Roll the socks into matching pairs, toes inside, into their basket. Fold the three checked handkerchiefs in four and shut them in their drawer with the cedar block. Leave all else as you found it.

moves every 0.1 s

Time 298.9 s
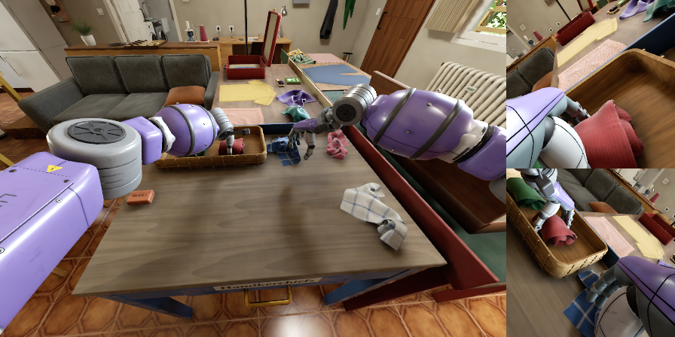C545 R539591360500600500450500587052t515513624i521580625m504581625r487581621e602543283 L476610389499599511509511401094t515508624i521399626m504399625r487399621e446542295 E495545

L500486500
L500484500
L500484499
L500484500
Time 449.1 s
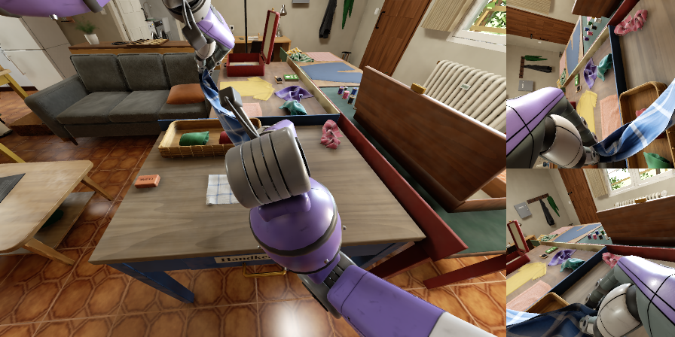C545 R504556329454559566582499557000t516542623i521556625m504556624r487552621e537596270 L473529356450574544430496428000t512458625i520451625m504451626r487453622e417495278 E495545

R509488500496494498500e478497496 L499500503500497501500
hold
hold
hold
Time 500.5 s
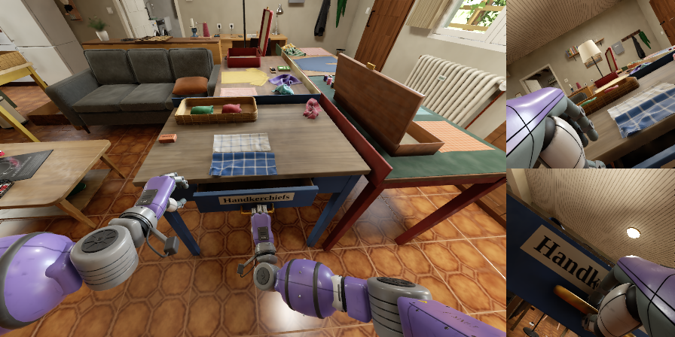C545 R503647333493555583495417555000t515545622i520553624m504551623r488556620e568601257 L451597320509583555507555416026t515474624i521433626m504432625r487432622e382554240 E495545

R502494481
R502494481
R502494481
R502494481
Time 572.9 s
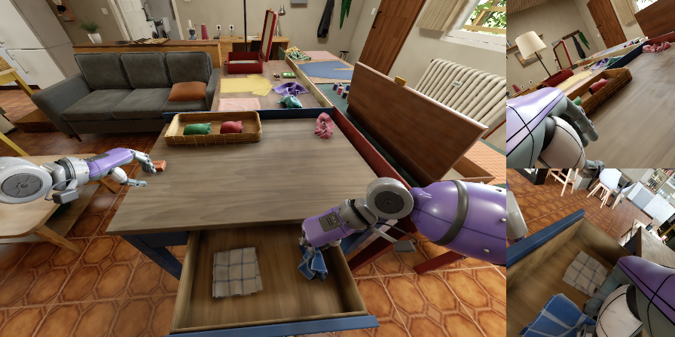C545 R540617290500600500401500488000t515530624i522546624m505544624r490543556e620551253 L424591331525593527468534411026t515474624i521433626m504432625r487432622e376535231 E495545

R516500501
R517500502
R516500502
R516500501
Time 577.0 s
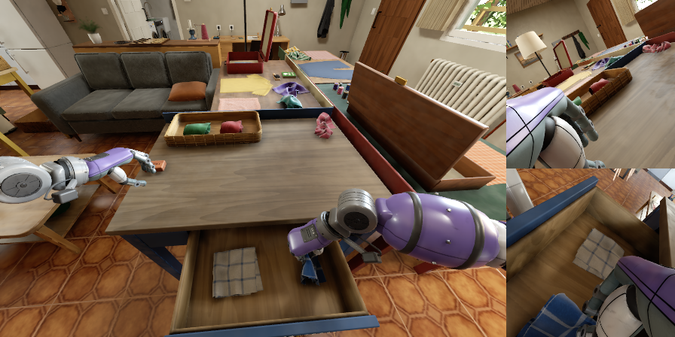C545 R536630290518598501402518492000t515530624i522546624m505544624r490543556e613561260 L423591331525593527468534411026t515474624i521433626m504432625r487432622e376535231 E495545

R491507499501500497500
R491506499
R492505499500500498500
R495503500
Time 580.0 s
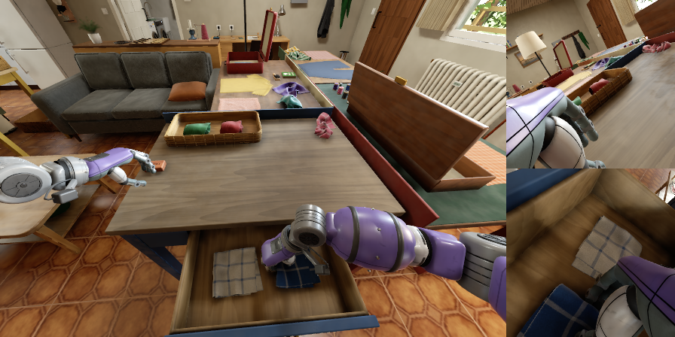C545 R522644289530595503405530492033t515521624i523569626m507570625r490540563e598576268 L424591331525593527468534411026t515474624i521433626m504432625r487432622e376535231 E495545

R501498500i500509500m500508500r500500504
R501498500500500501500
R501498500
hold
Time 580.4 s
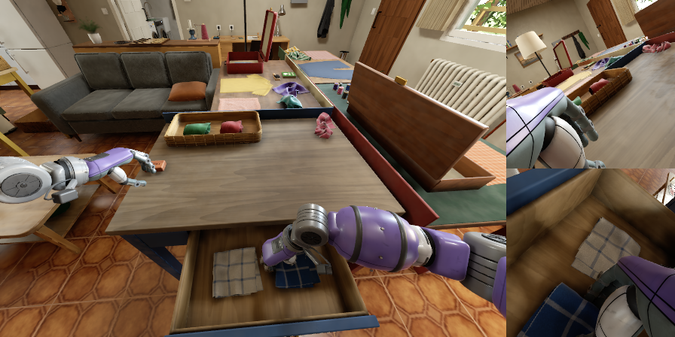C545 R522643289529596503405529492040t515519625i523574626m506574625r490540566e599576268 L424591331525593527468534411026t515474624i521433626m504432625r487432622e376535231 E495545

hold
hold
R495496500499500507500
R490492499499500513500
R490490499499500513500
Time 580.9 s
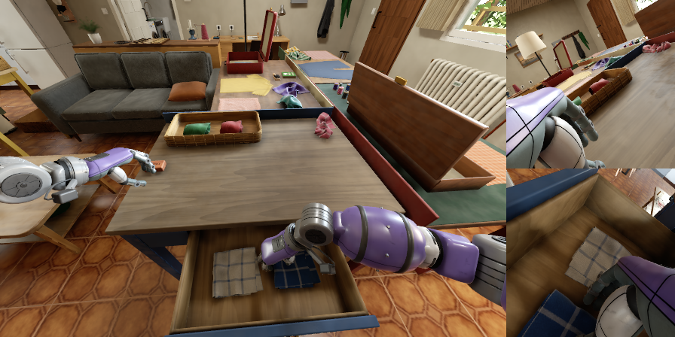C545 R519641288517598502402517491040t515519625i523575626m506574625r490540566e601575266 L424591331525593527468534411026t515474624i521433626m504432625r487432622e376535231 E495545

R493489499499500510500
R494488500499500508500
R494488500499500508500
R497485500500500506500
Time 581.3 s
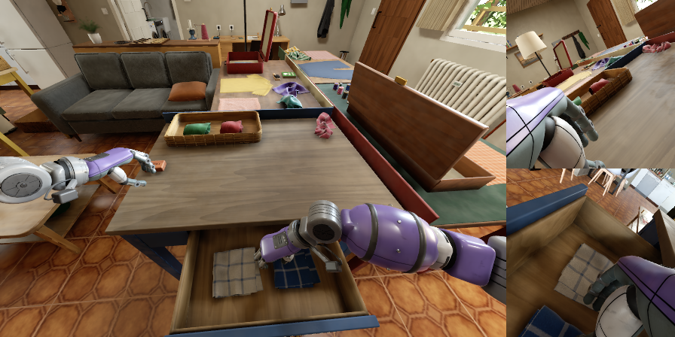C545 R516636288505600500401505491040t515519625i523575626m506574625r490540566e604573264 L424591331525593527468534411026t515474624i521433626m504432625r487432622e376535231 E495545

R499480500500500503500
R500478500500500502500
R500479500499500502500
R501479500499500502500e506488502
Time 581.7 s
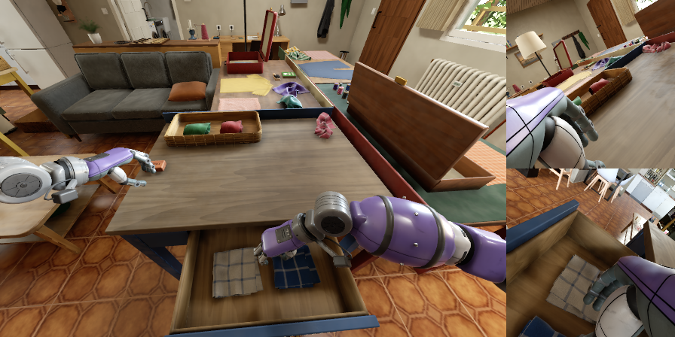C545 R516626288502600500400502491040t515519625i523575626m506574625r490540566e606570264 L424591331525593527468534411026t515474624i521433626m504432625r487432622e376535231 E495545

R501478501500500502500
R500479505500502502500
R500481509500504501500
R501482511499505500500
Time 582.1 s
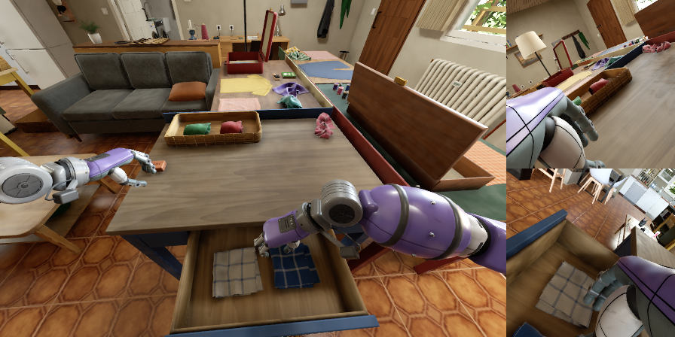C545 R516619290499600500400500494040t515519625i523575626m506574625r490540566e608566265 L423591331525593527468534411026t515474624i521433626m504432625r487432622e376535231 E495545

R501482511500505500500
R501482511500504500500
R501482511500504500500
R501482511500505500500
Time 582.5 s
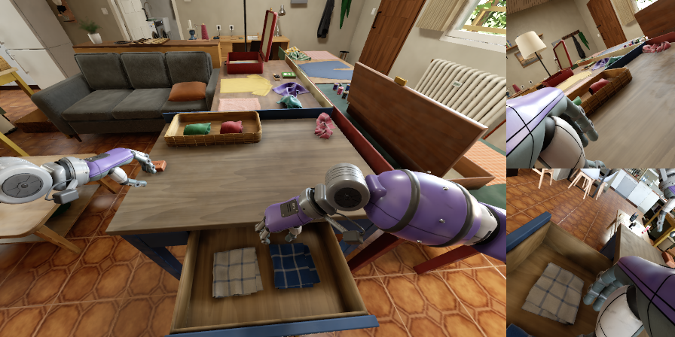C545 R517610296500600500400500502040t515519625i523575626m506574625r490540566e608563267 L424591331525593527468534411026t515474624i521433626m504432625r487432622e376535231 E495545

R501482511500505500500
R501482511500504500500
R501483512500505500500
R502486515500506500500
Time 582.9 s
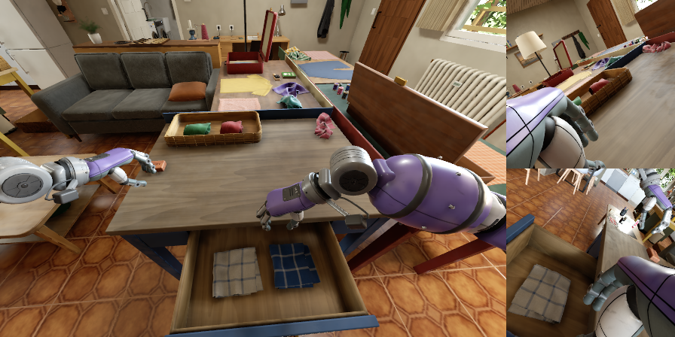C545 R517602301500600500400500510040t515519625i523575626m506574625r490540566e608560269 L423591331525593527468534411026t515474624i521433626m504432625r487432622e376535231 E495545

R503490518500507500500
R504492520500507500500
R504493520500508500500
R504493519500508500500
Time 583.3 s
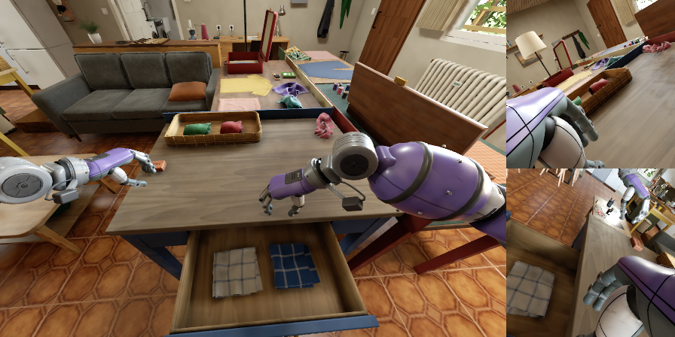C545 R519599309499600500402499521040t515519625i523575626m506574625r490540566e607559271 L423591331525593527468534411026t515474624i521433626m504432625r487432622e376535231 E495545

R504492519500508500500
R504492519500507500500
R504492520500508500500
R504493520500508500500
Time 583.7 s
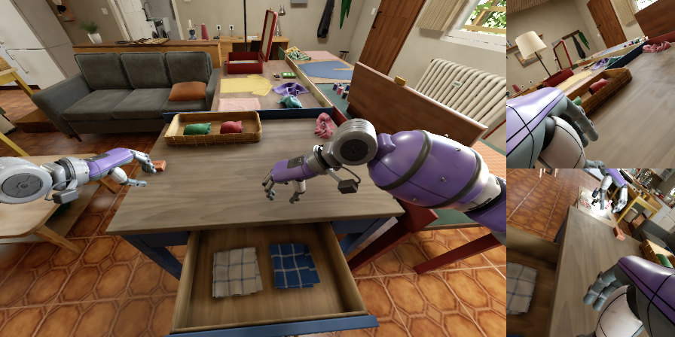C545 R520596317499600500405500531040t515519625i523575626m506574625r490540566e606558273 L423591331525593527468534411026t515474624i521433626m504432625r487432622e376535231 E495545

R504492520501508500500e498494506
R504492520501507500500
R504493518500507500500
R502496511
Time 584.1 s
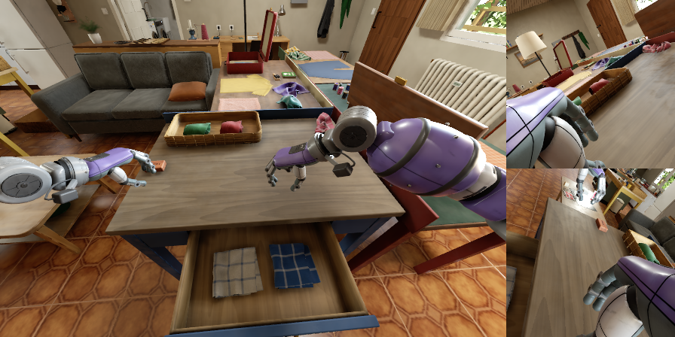C545 R522592326499600500409499542040t515519625i523575626m506574625r490540566e605556275 L424591331525593527468534411026t515474624i521433626m504432625r487432622e376535231 E495545

hold
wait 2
Rt500499500i500501500
Rt499493501i500509502m500505501r500499505
Rt499482501i499519502m499515502r500501525
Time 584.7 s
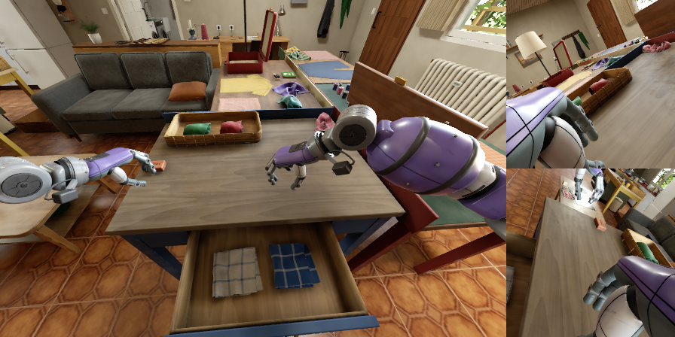C545 R522592326499600500409499542043t515518625i524577626m507575625r490540567e605556276 L423591331525593527468534411026t515474624i521433626m504432625r487432622e376535231 E495545

Rt500473499i498527499m498526501r498527550
Rt501475497m498526499r498554550
Ri498512497m498518498r497564530
Rt500493498r500539507
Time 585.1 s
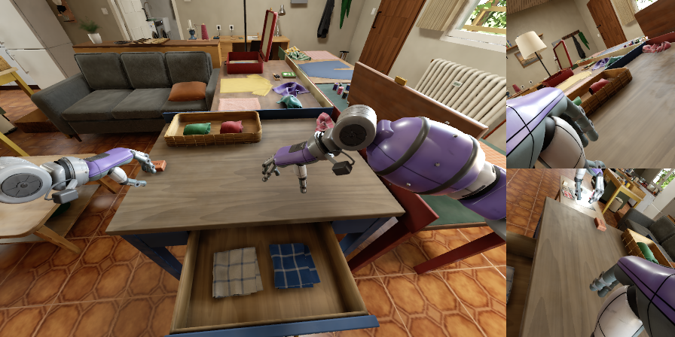C545 R522592326499600500409499542095t515492624i522602626m505601626r488575621e605556276 L423591331525593527468534411026t515474624i521433626m504432625r487432622e376535231 E495545

Rr500518498
Rr500507498
Ri500501500
Rr500503500 B501497500
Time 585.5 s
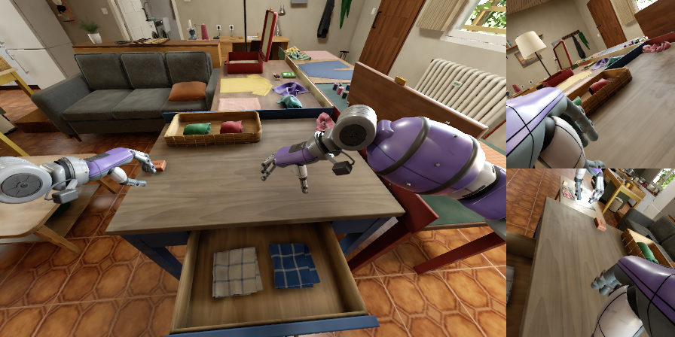C545 R522592326499600500409499542096t515487623i521605624m504606625r487605622e605556276 L424591331525593527468534411026t515474624i521433626m504432625r487432622e376535231 E495545

B505490500
B509482500
B512477501
B513476501
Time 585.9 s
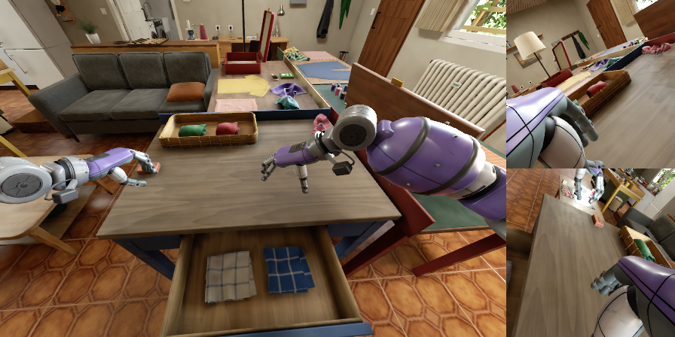C545 R522592326500600500409500542096t515487623i521605625m504606625r487607622e606556277 L424591331525593527468534411026t515474624i521433626m504432625r487432622e378535232 E495545

B511479500
B506488500
hold
hold
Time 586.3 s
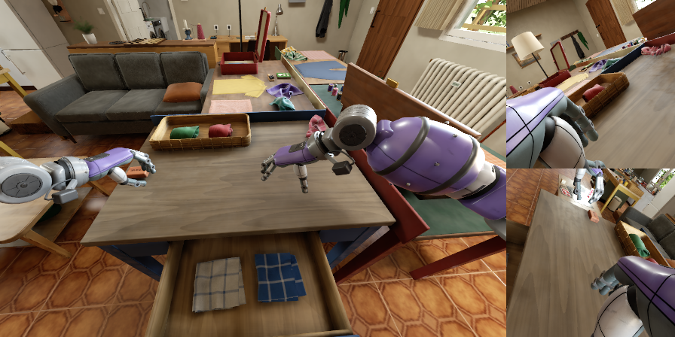C545 R522592326499600500409499542096t515487623i521605625m504606625r487607622e604556275 L423591331525593527468534411026t515474624i521433626m504432625r487432622e375535230 E495545

R499499499
hold
hold
hold
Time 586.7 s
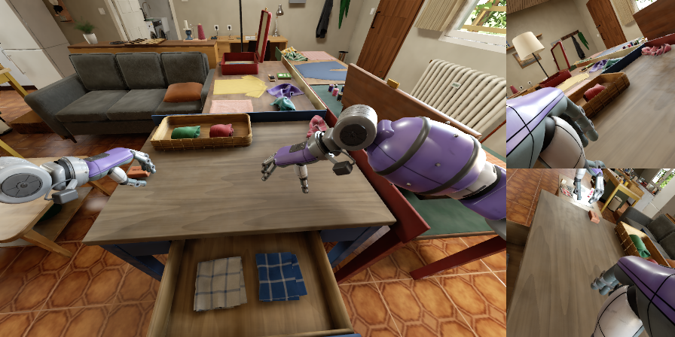C545 R522592326499600500409499542096t515487623i521605625m504606625r487607622e605556276 L423591331525593527468534411026t515474624i521433626m504432625r487432622e376535231 E495545

hold
hold
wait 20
R500500501500501500500t500503501i500499500m500499500
R498500509502506502500t500511502i500494501m500494500r500494500
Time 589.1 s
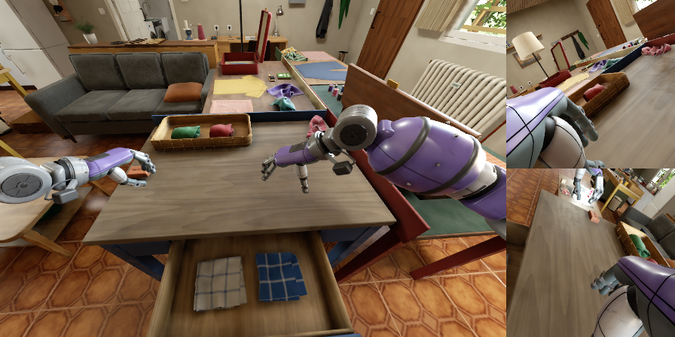C545 R522592326499600500409499542096t515488623i521604625m504606625r487607622e605556276 L424591331525593527468534411026t515474624i521433626m504432625r487432622e376535231 E495545

R496501517503512503500t500517502i500489501m500488500r500488500
R495501520504515504500t500514501m500488500r500489500
R494501521505516504500t500510500i500495499m500488500r500489500
R495501521505516504500t500509500i500494499m500488500r500489500
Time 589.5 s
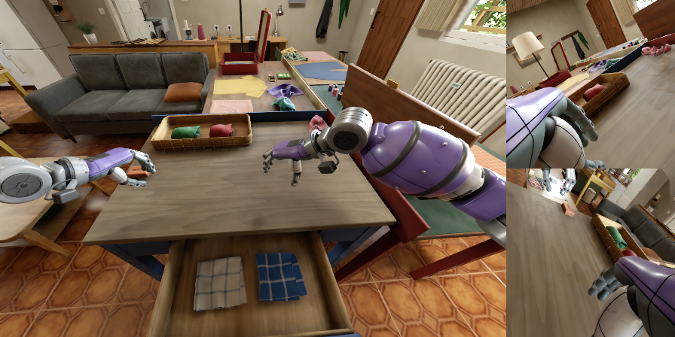C545 R520592334495600506420492560073t515505625i521592626m504593625r487594622e603558276 L423591331525593527468534411026t515474624i521433626m504432625r487432622e376535231 E495545

R495501521504516504500t500510499i500491499m500488500r500489500
R495501521504515504500t500510500i500491500m500488500r500489500
R495502521505515504500t500508500i500490500m500494500r500489500
R494502520505515504500t500503500i500495500m500495500r500495500
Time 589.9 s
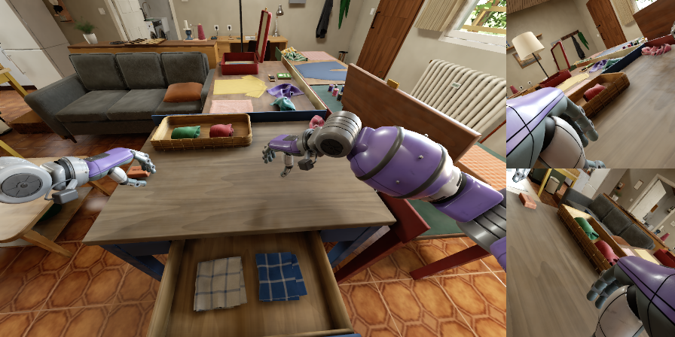C545 R518593344491599514437483576050t515516625i521582626m504579625r487580622e599562278 L423591331525593527468534411026t515474624i521433626m504432625r487432622e376535231 E495545

R494501520505515504500t500502500i500495500m500496500r500496500
R495501521505516504500t500500499i500499500m500499500
R497502521504516504500t500507499i500495499m500498499
R507503522505515502500t500501500i500498500m500499500
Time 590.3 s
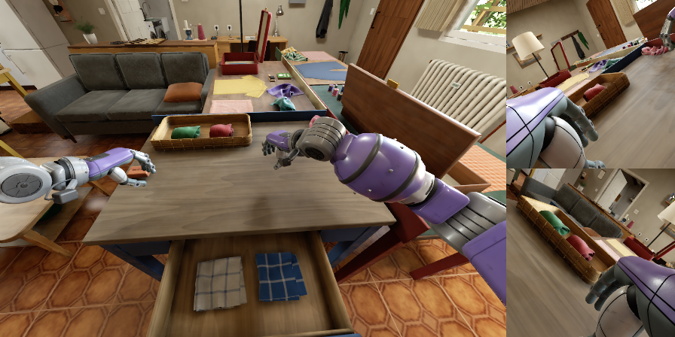C545 R516593353489597522458475587043t515518624i521577625m504576625r487576622e593568280 L423591331525593527468534411026t515474624i521433626m504432625r487432622e376535231 E495545

R518504524507514501500t501509499i500494499m500496499e498505498
R524504525507514500500t500498500i501500500m500500501
R524504526507515500500
R523504526507515501500
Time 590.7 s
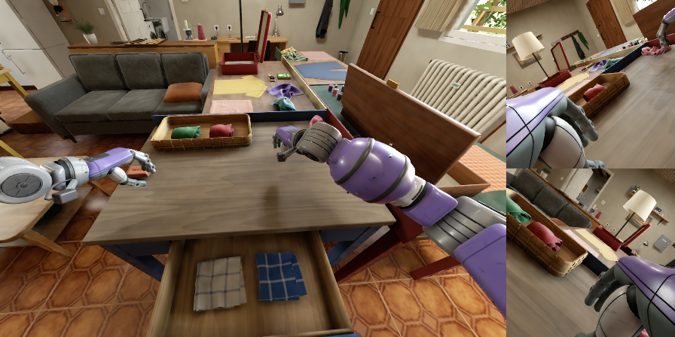C545 R525595365494594534478466591039t515521624i521574625m504575625r487576622e592570280 L423591331525593527468534411026t515474624i521433626m504432625r487432622e376535231 E495545

R523505525507514501500
R524504525507514500500
R524504525507514500500
R523505526507515500500
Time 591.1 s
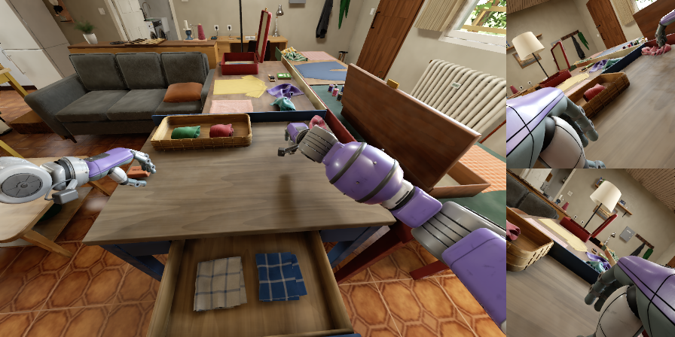C545 R534596375500591542495458591041t515519624i522575625m504575626r487576622e588574280 L423591331525593527468534411026t515474624i521433626m504432625r487432622e376535231 E495545

R523504526507515500500i499500500e487504506
R523504526507515500500
R521504524507513501500
R513503515504508500500
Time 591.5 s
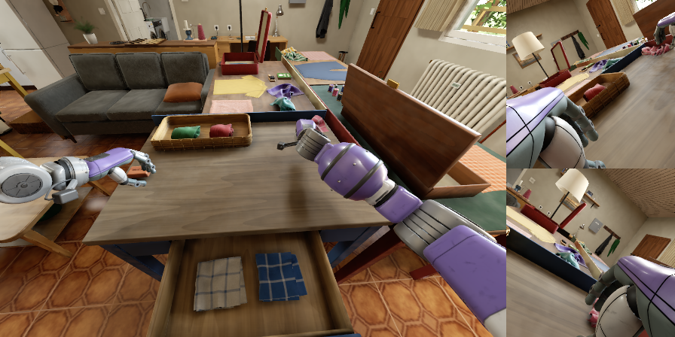C545 R546598388510586551517448584041t515519624i521575625m504575626r487576622e582576282 L423591331525593527468534411026t515474624i521433626m504432625r487432622e376535231 E495545

R505501505
hold
hold
R500499500 L500499500
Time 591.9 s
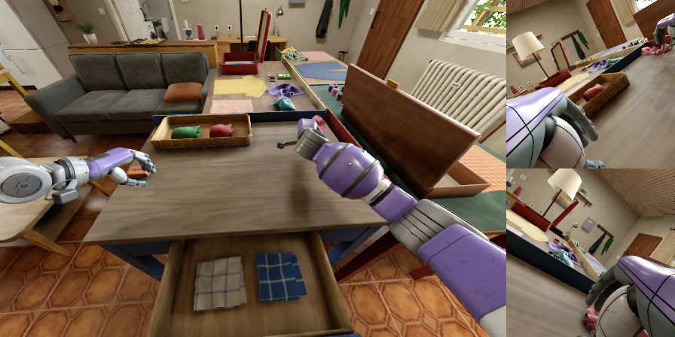C545 R547598389512585551519447583041t515519624i521575625m504575626r487576622e581576283 L424591331525593527468534411026t515474624i521433626m504432625r487432622e376535231 E495545

Re501502501 Le500503499
R500498500e502506503 L500499500e499507498
Re503510504 Le499511497
Re503511504 Le499513497
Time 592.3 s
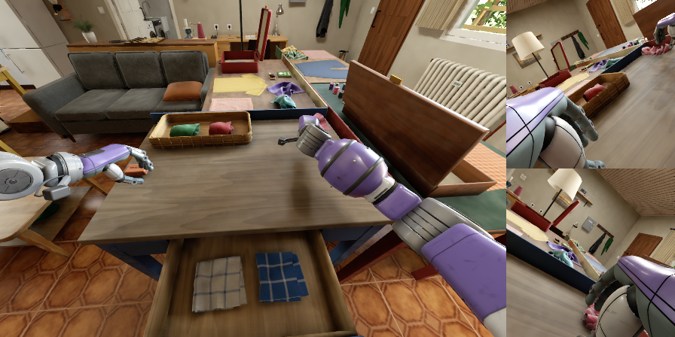C545 R547594388512585551519447583041t515519624i521575625m504575626r487576622e582574282 L424586330525593527468534411026t515474624i521433626m504432625r487432622e376533229 E495545

Re503512505 Le499514497
R500500500e503512505 Le499515497
Re503511505 Le499514498
R500500500e502510504 L500500500e499512498
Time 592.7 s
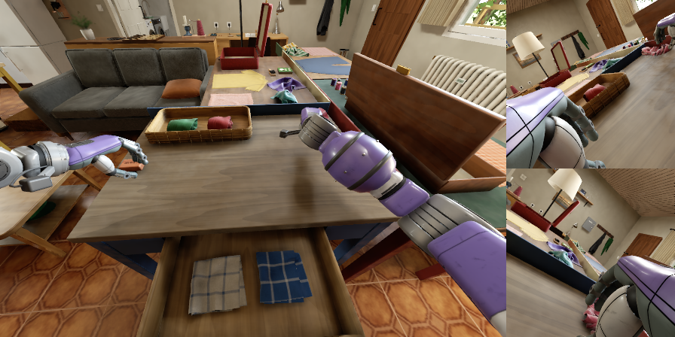C545 R547586386512585551519447583041t515519624i521575625m504575626r487576622e584571283 L424579328525593527468534411026t515474624i521433626m504432625r487432622e376532226 E495545

Re501508503 L500501500e499510499
R500501500e501506502 Le500507499
hold
hold
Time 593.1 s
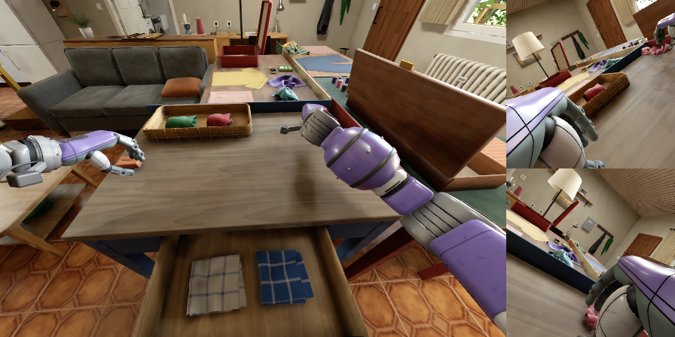C545 R547583386512585551519447583041t515519624i521575625m504575626r487576622e584571283 L424576328525593527468534411026t515474624i521433626m504432625r487432622e375532225 E495545

hold
hold
R506502509499499501500t500501500i500499500m500499499r500498500
R512502518498498501500t500504500i500498500m500498499
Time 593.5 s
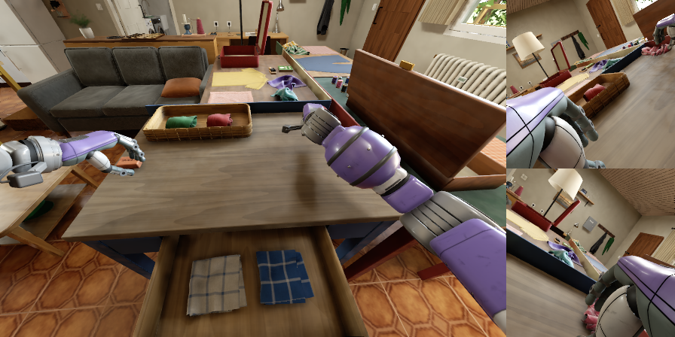C545 R548584387512585551519448583041t515519624i521575625m504575626r487576622e584571283 L424576328525593527468534411026t515474624i521433626m504432625r487432622e375532226 E495545

R515502521497498501500t500500501i500499501m500499500
R515503520497498501500t500505500i500497500m500498500
R515502520497498501500t500498500i501500500m500500501
R515502521497498501500
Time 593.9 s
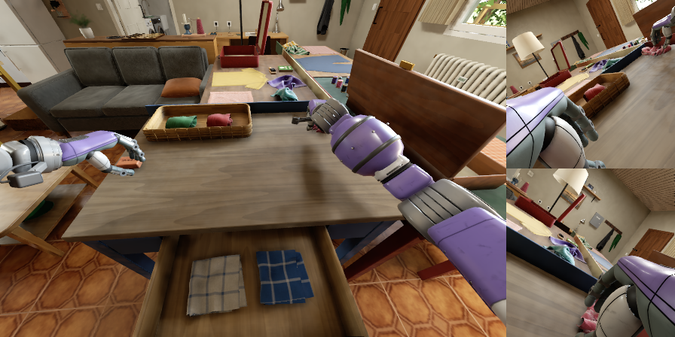C545 R556585397509588546517453587037t515522624i521573625m504574626r487574622e583567287 L424576328525593527468534411026t515474624i521433626m504432625r487432622e375532226 E495545

R515502521497498500500t500497500i500502500m500501500
R515503521497497500500
R515502520497497501500
R515502518498498501500
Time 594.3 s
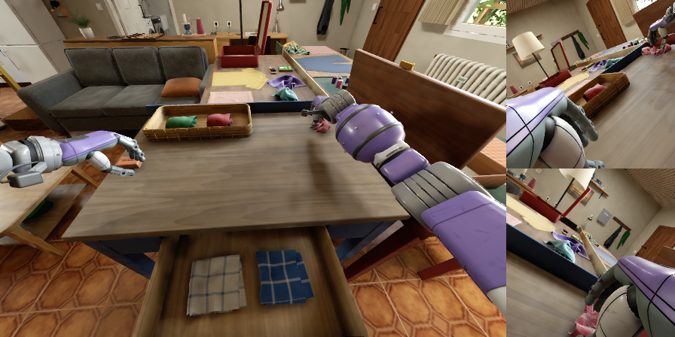C545 R562586406506590542514457589040t515520624i521574625m504574625r487574622e579561292 L424576328525593527468534411026t515474624i521433626m504432625r487432622e375532225 E495545

R509501512
R502500504500500500500
R500500500
hold
R500501500
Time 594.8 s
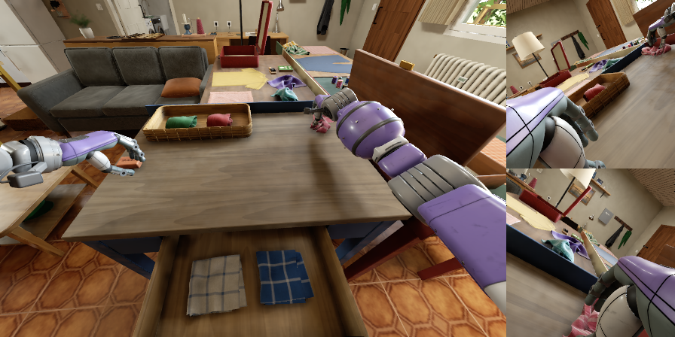C545 R564586408506591542513458590040t515520624i521574625m504574625r487574622e577559293 L424576328525593527468534411026t515474624i521433626m504432625r487432622e375532226 E495545

R500504504499500500500
R501508507498499500500
R501509508
R501510508499499500500
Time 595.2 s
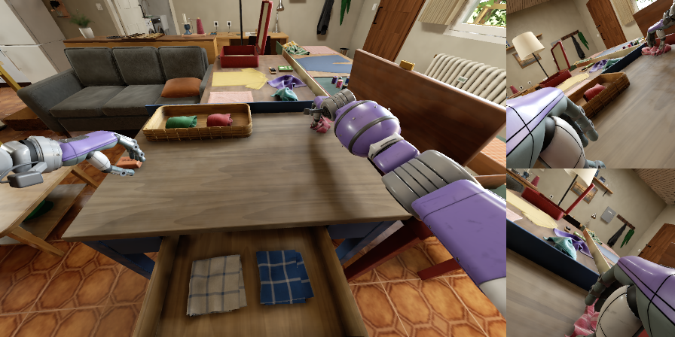C545 R564589410505591540512459590040t515520624i521574625m504574625r487574622e574557295 L424576328525593527468534411026t515474624i521433626m504432625r487432622e375532225 E495545

R500510509
R501508508499500500500
R501509506498500500500
R501509504
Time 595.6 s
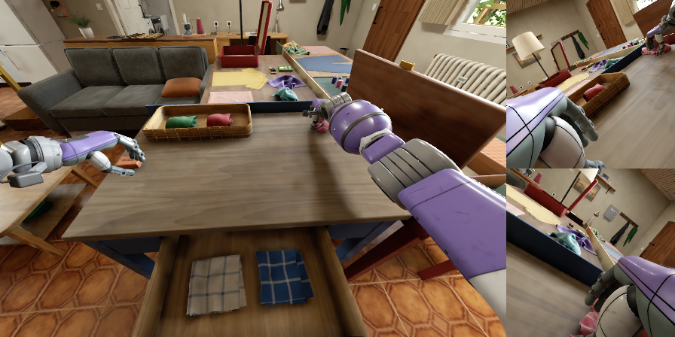C545 R564593413505592539512461591040t515520624i521574625m504574625r487574622e566553299 L424576328525593527468534411026t515474624i521433626m504432625r487432622e375532226 E495545

R501509503499500500500
R501508502
R500505501
hold
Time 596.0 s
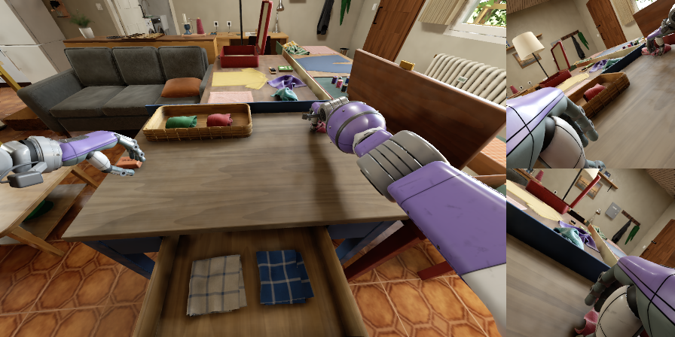C545 R565597414505593537512462592040t515520624i521574625m504574625r487574622e562551300 L424576328525593527468534411026t515474624i521433626m504432625r487432622e375532226 E495545

hold
hold
R500501500t500503500i500498500m500497500r500497500
R500502500t500505500i500495500m500495500r500494500
Rm500495500
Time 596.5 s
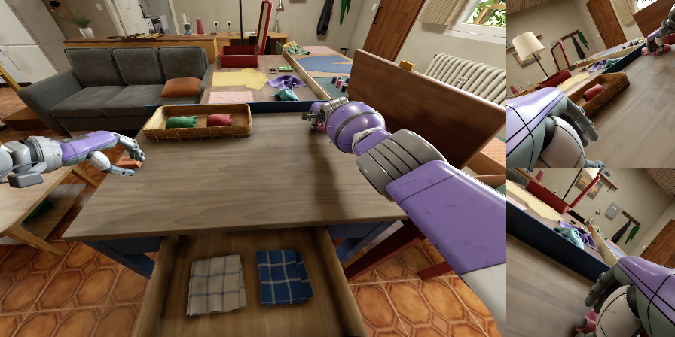C545 R564597415505593538512462592033t515523624i521571625m504571625r487570622e561551300 L424576328525593527468534411026t515474624i521433626m504432625r487432622e375532226 E495545

R500502500t500504500i500495500m500495500r500494500
R500503501t500503500i500495500m500495500r500494500
Rt500503500m500495500r500494500
R500503500t500503500i500495500m500495500r500494500
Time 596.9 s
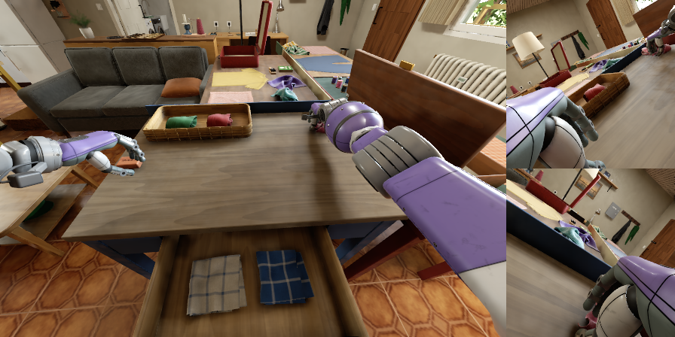C545 R564597415505593538512462592023t515527624i521566625m504565625r487563622e559550301 L424576328525593527468534411026t515474624i521433626m504432625r487432622e376532226 E495545

R501503500t500503500i500495500m500495500r500494500
R501504500t500503500i500495500m500495500r500494500e490493504
Rt500502501i500495500m500495500r500494500e488491504
R500503500t500502501i500495500m500495500r500494500
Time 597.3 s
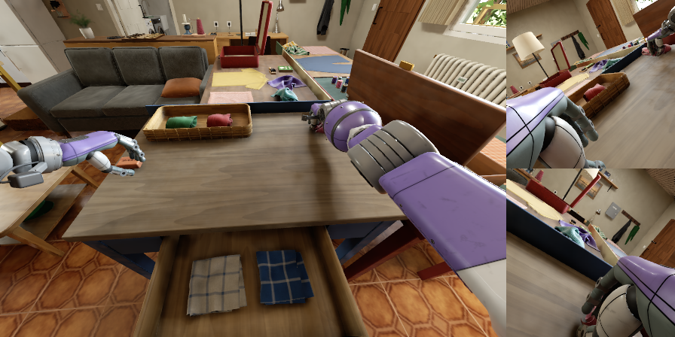C545 R565598415505593538512462592012t515532624i521560625m504559625r487556622e557548302 L424576328525593527468534411026t515474624i521433626m504432625r487432622e376532226 E495545

R500503500t500502501i500495500m500495500r500494499
Rt500504500i500495500m500495500r500494499
Rt500504500i500495500m500494500r500494500
Rt500504500i500495500m500494500r500495500
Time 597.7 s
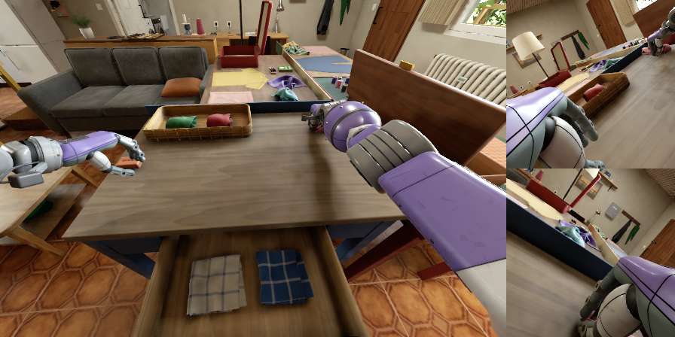C545 R564598415505593538512462592003t515536624i521555626m504553626r487550622e556548302 L424576328525593527468534411026t515474624i521433626m504432625r487432622e375532226 E495545

Rt500504500i500494499m500494499
Rt500504500i500494499m500495499
Rt499504500
Rt500502499i500498499m500498499
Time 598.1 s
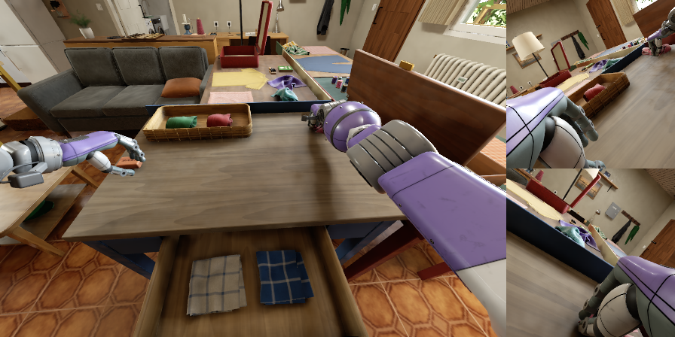C545 R564598415505593538512462592000t515538625i521551626m503550626r487547622e556548302 L424576328525593527468534411026t515474624i521433626m504432625r487432622e375532226 E495545

Rt500510497i499493498m501495498
Rt501516494i499490496m501493497
Rt502520493i499489496m501492497
hold
Rm501493496
R500499501e505503499
